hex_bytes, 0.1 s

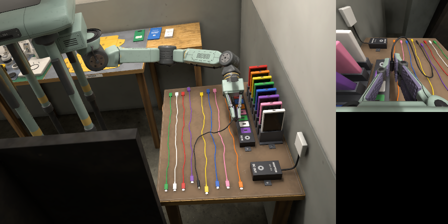R 156 793 834, -4 47 -88, -100 -1 4, 10. Base. Camera 1665, -10 66 75, 99 15 0

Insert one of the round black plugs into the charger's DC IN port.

7FB7938947FE8DB803FFF800800800
